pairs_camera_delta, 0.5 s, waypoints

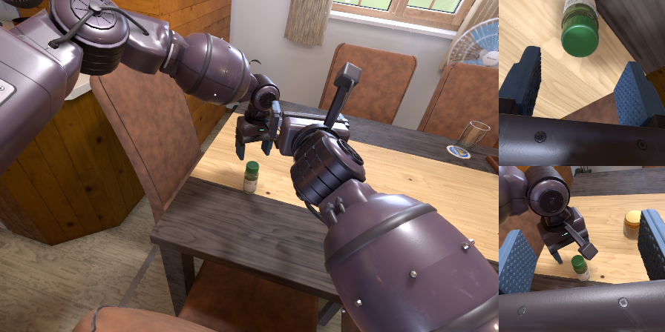R 96 -88 456, 1 -56 83, 99 11 6, 94. L 10 -43 715, -11 75 65, -92 18 -36, 68. Camera 587, 10 -75 -66

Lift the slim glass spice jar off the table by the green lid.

R: position x=-1 y=-3 z=+6 rotation rx=+2.2 ry=-0.2 rz=-1.7 | L: position x=+4 y=+4 z=+7 rotation rx=-0.2 ry=+1.5 rz=+1.3
